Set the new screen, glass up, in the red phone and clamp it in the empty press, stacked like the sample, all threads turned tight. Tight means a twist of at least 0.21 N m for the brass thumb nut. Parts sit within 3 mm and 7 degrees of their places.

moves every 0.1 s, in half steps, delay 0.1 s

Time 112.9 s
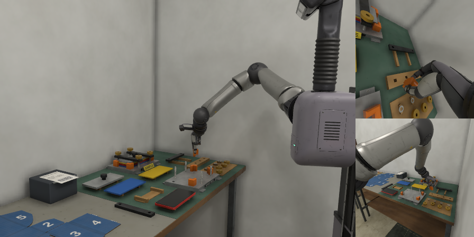C508 R519590610500600501487499599011t513522604i513553605m505538553r492536547e583501588

R443480352500426500500
R442486350500426500500
R443494352499426498500e461490471
R445508356499428498500
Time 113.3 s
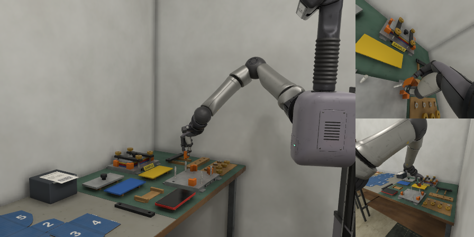C508 R509587585499600501446498584011t513522604i513553605m505538553r492536547e579496582

R449524365500434500500
R458548385500444500500
R467564410498456501500
R479560444498472501500
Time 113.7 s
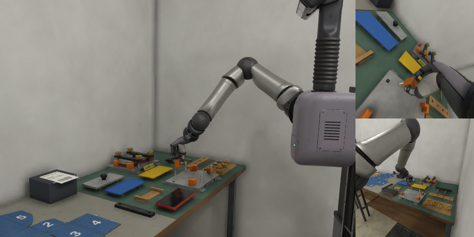C508 R501592563500600502419499558011t513522604i513553605m505538553r492536547e570496577

R489546470498484501500
R499526487
hold
hold
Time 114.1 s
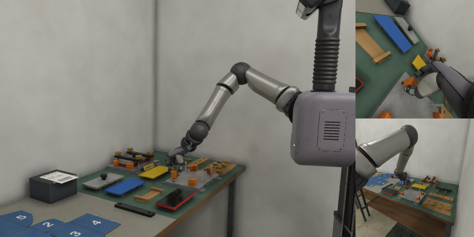C508 R498600558500600501413499550011t512522604i513553605m505538553r492536547e563502574

R501498497
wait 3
R500502500
R500508500502502499500
R500516500
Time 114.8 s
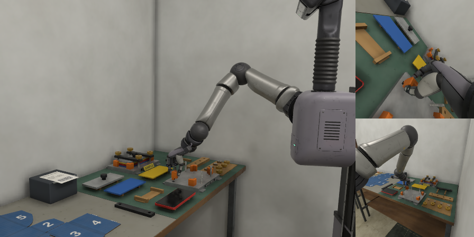C508 R498600558499600501413499550011t512522604i513553605m505538553r492536547e563502574

R499520498
R501518497
R501514497
hold
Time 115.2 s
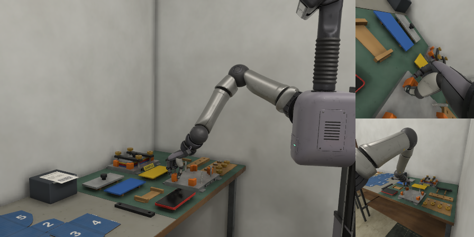C508 R498604558500600501414499551011t512522604i513553605m505538553r492536547e561504574

hold
hold
Rt502513497i502488497
Rt501505499i501496499
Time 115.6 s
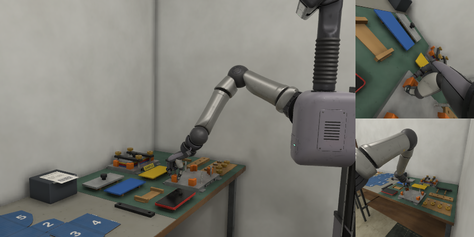C508 R498604558500600501414499551011t512522604i513553605m505538553r492536547e561505574

Rt500499500i500501500
Rt500498500i500502500
Rt500497500i500503500
Rt500496500i500504500
Rt500495500i500506500m500499504r500499504
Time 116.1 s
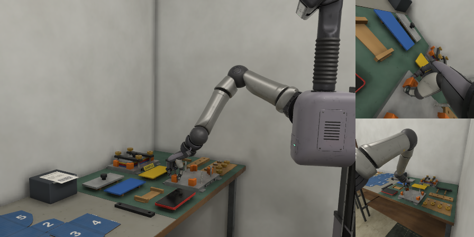C508 R498604558500600501414499551015t512520604i513556605m505538553r492536547e561505574

Rt500497500m500498506r500498505
Rm500499506r500498505
Rm500500505r500499504
Ri500501500m500501504r500500503
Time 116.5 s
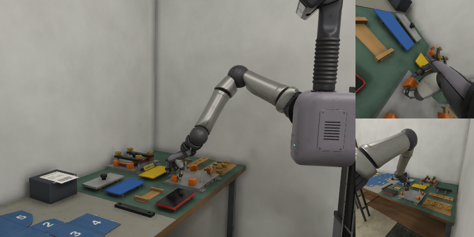C508 R498604558500600501414499551021t512516604i513562605m505536559r492534552e561505574

hold
R502496499
R502486499r500500501
R501474497
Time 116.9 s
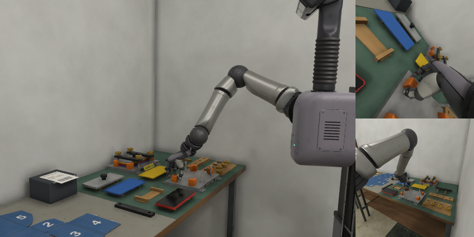C508 R498604558500600501414499551022t512516604i513563605m505537562r492534555e561505574

R501454497e519474503
R501442497e525466502
R501440497e527466501
R501452497e522472499
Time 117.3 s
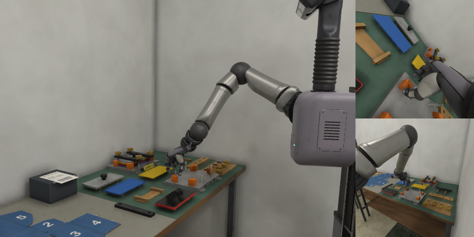C508 R498598558500600501414499551022t512516604i513563605m505537562r492534555e564501574

R503470497e513482499
Re504492500
hold
hold
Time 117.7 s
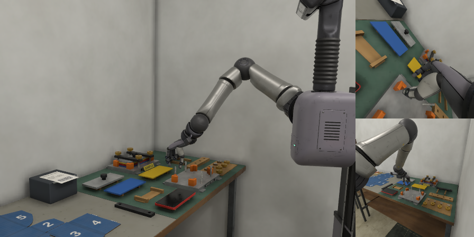C508 R498592558500600501414499551022t512516604i513563605m505537562r492534555e567497574

hold
hold
Rt500498501i500504501m500500504
Rt500490501i502512501m499504519
Rt500481500i504521500m499523537
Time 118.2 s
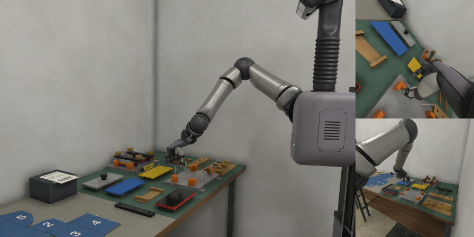C508 R498592558500600501414499551027t512513605i513568606m505536568r492534555e567497574

Rt500478498i505520498m500544537
Rt501483498i505512498m501544523
Ri504507498m501532507
Rm501516500
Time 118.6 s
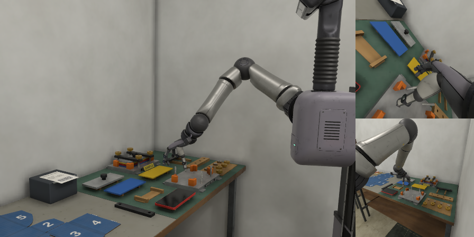C508 R498592558500600501414499551078t513492604i519586605m505579606r492534555e567497574

hold
hold
R482498493m500501500
R460496485
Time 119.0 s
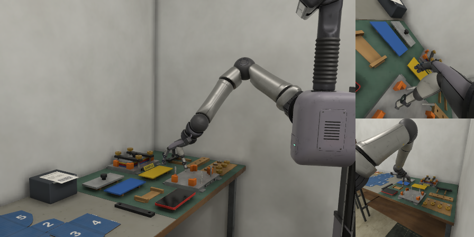C508 R498592558500600501414499551081t513490603i520589604m506589605r492534555e566497574

R421498474499500498500
R389502462
R363512452
R352520447498498501500
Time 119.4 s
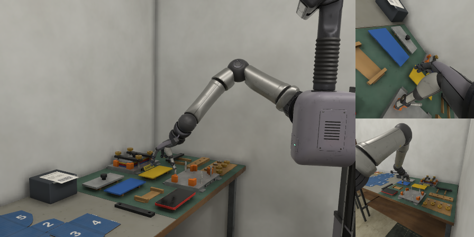C508 R485592554501600501414500551081t513490603i520589604m505590605r492534555e559499568

R352532447
R361538452
R389538462
R422530471
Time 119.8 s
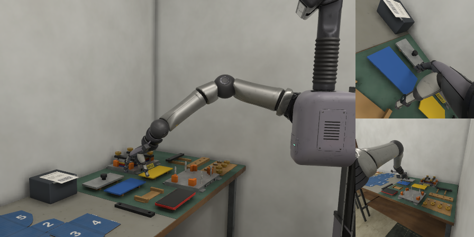C508 R460597546501600500414501550081t513490603i520589604m505590605r492534555e545514554

R460518483
R483506492
hold
R500498500
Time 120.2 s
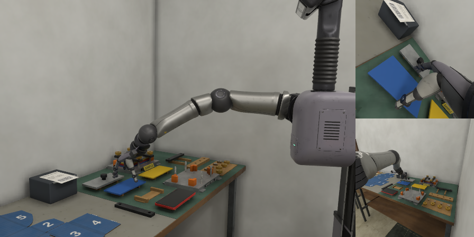C508 R452601543501600500414501550081t513490603i520589604m505590605r492534555e540526546

hold
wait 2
R504506498500498500500
R504516498
R504528498
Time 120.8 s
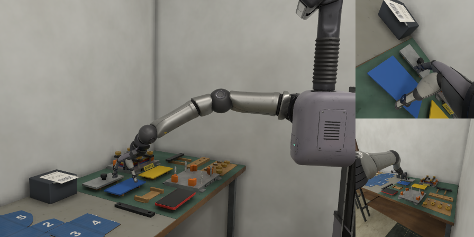C508 R452602543501600500413500550081t513490603i520589604m505590605r492534555e540527546

R502534499
R502530499
R502522499499500503500
hold
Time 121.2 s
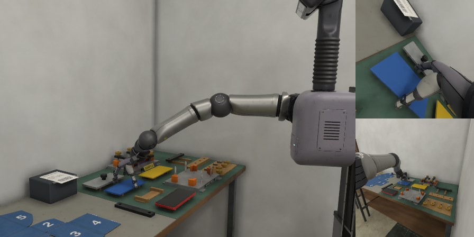C508 R452607543500600500413500549081t513490603i520589604m505590605r492534555e540531545

hold
hold
hold
Rt500504501i500491501m500495500
hold
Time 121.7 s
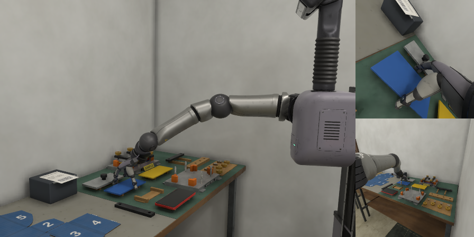C508 R452608543500600500413500549081t513491604i520587604m505589605r492534555e540531545

Rt499505501i500492501m500495500
Rt499506500i500494500m500495500
Rt500501500i500498500m500495500
Rm500495500
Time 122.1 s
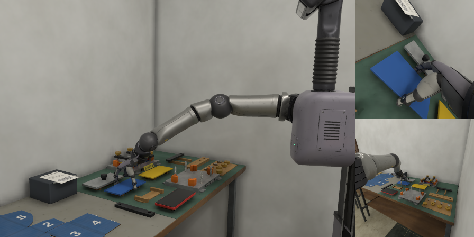C508 R452608543500600500413500549074t512494604i520580605m505582605r492534555e540531545

Rm500495500
Rm500495500
Rt500509502i499495501m500498500
Rt500516502i499492501m500496500r500500498
Rt500521502i499490501m500493500
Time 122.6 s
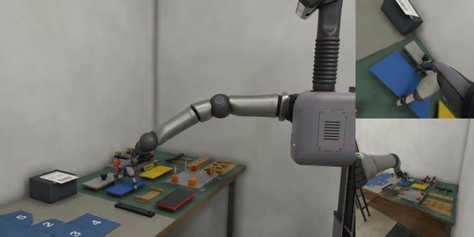C508 R452608543500600500413500549073t513494604i520579605m505579605r492534555e540531545

Rr500500497
Rt500518502m500492500
Rr500500498
Rr500500498
hold
Rr500500498
hold
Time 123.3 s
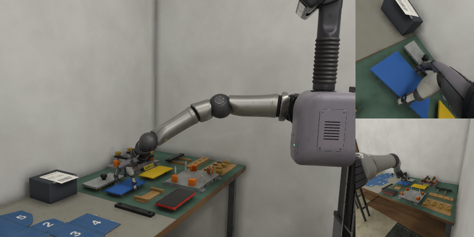C508 R452608543500600500413500549071t512496605i520579605m505580605r492534550e540531545

Rr500501498
R504490498
R509478500
R529460511r500501498
R554446524
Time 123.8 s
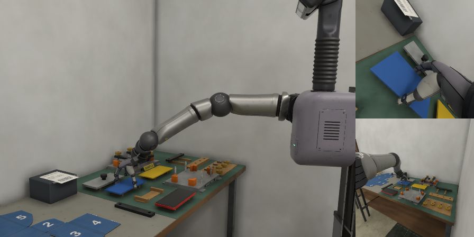C508 R453606544500600500413500549071t512496605i520579605m505580605r492535549e540530545

R593440542
R623440555
R644446563
R652454566
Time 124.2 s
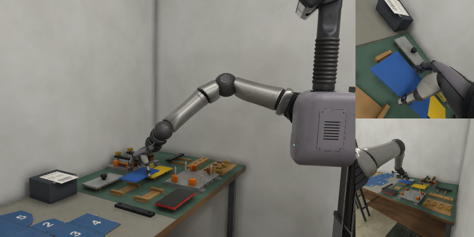C508 R468597551499600500413499549071t512496605i520579605m505580605r492536547e546512556

R656468566e607432599
R657480568
R659492567
R653500564
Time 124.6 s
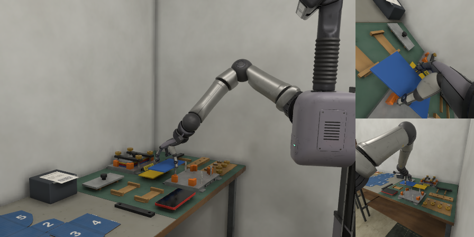C508 R494592563499600500413499549071t512496605i520579605m505580605r492536547e564499573

R630514552
R601526541e588526561
R563534524e551532541
R532532512
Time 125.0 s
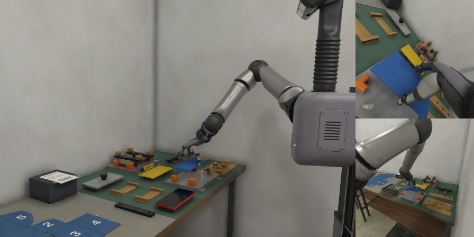C508 R515594572499600499413499549071t512496605i520579605m505580605r492536547e583499586

R511520504
R502510499
hold
hold
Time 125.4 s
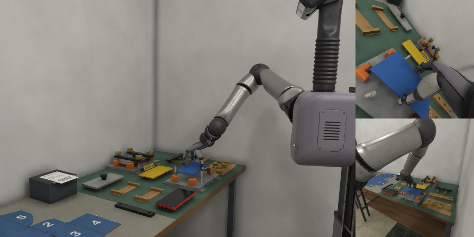C508 R517598573500600500413500549071t512496605i520579605m505580605r492536547e586502589

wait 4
R501502497
R500506496501500502500
R500514496
R500518496499502503500
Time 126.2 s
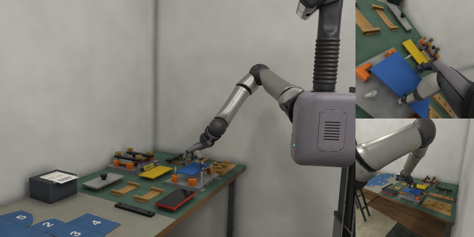C508 R517599573499600500413499549071t512496605i520579605m505580605r492536547e585503589

R500522496
R501524497
R501524497
R501524497
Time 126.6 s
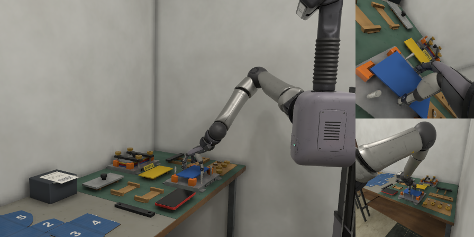C508 R517602572498600499414499550071t512496605i520579605m505580605r492536547e584506590

R501520497
R501514497
R501508497
Rt501515501i500492500m500494499r500501500
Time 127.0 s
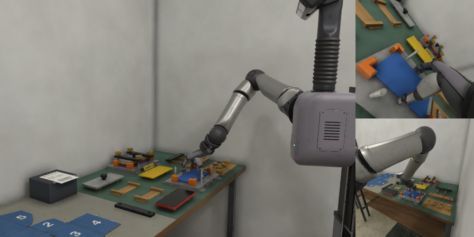C508 R517606572498600499414499550069t512497605i520578605m505578605r492536547e582508590

hold
Rt501517501i500491500m500493499
hold
Rt501510501i500495500m500497500r500500501
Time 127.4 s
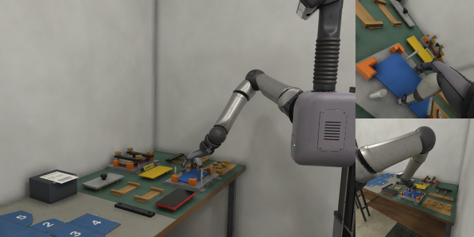C508 R517606572499600499414499550069t512496604i520578605m505578605r492536547e582508590

Rt500505501i500498500m500499500
Rt500500501i500499500m500499500r500500499
Rt500499500i500501500m500501500r500500499
Rt500498500i500502500m500502500
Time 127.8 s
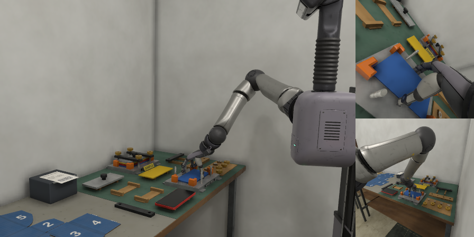C508 R517606572499600499414499550073t512494604i520579605m505579605r492536547e582509590

Rt500498499i500504500m500504500
Rt500496499i500510499m500510500r500499502
Rt501497499i500508499m500511500r500499504
Rm500506500r500499504
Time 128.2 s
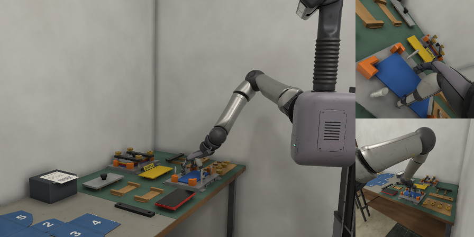C508 R517607572498600499414499550081t512490603i520589604m505589605r492536548e582509590

Ri500501500r500499505
Rm500499500r500499504
Rr500499504
hold
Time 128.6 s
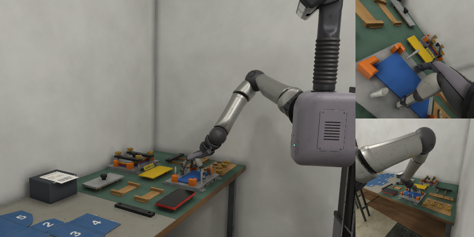C508 R517607572498600499413499550081t513490603i520590604m505590605r492534554e582509590

hold
Rr500500501
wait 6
R499492498
R500482496
R497462484
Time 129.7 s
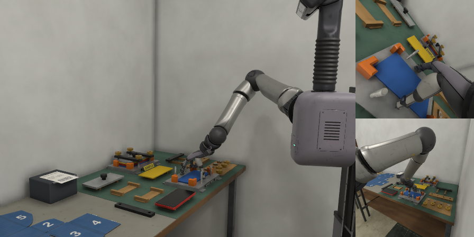C508 R517606572498600499414499550081t513490603i520590604m505590605r492534556e582509590

R492438466e504458485
R483426437502498499500e487450471
R475430408
R468454383
